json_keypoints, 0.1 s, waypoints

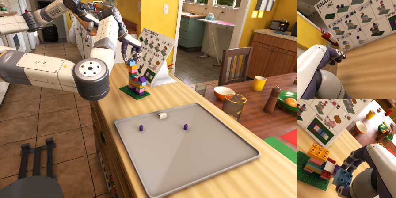R 605 -291 202, 0 1 -100, 99 -15 0, 27, tips 15 25 124, 24 67 125, 6 67 125, -10 43 55, -22 42 51. L 624 32 248, 0 0 -100, -100 0 0, 96, tips 15 12 123, 21 -106 124, 4 -106 125, -13 -107 122, -28 -104 102. Camera 29 -944 495, 64 59 -50, 69 -72 4
{"right": {"points": [605.0, -291.3, 322.3, 582.3, -287.0, 202.3, 628.6, -294.2, 202.4], "thumb": [15.2, 24.9, 124.3], "index": [23.5, 66.6, 125.1], "middle": [6.1, 67.1, 125.3], "ring": [-10.0, 43.4, 55.4], "little": [-21.8, 41.6, 50.7]}, "left": {"points": [624.4, 31.6, 367.9, 566.3, 31.6, 247.9, 682.3, 31.8, 247.8], "thumb": [15.1, 12.0, 123.1], "index": [21.1, -105.7, 124.2], "middle": [4.0, -106.2, 125.3], "ring": [-12.5, -106.9, 121.6], "little": [-28.1, -104.4, 102.2]}}

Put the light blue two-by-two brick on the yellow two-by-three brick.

{"right": {"points": [646.2, -259.4, 326.9, 631.3, -258.0, 206.6, 664.3, -261.1, 207.1], "thumb": [16.0, 38.0, 120.4], "index": [22.6, 59.1, 123.2], "middle": [5.9, 60.5, 123.2], "ring": [-10.1, 43.7, 55.2], "little": [-21.4, 41.6, 50.7]}, "left": {"points": [624.3, 31.2, 368.0, 566.2, 31.0, 248.0, 682.2, 31.5, 248.0]}}
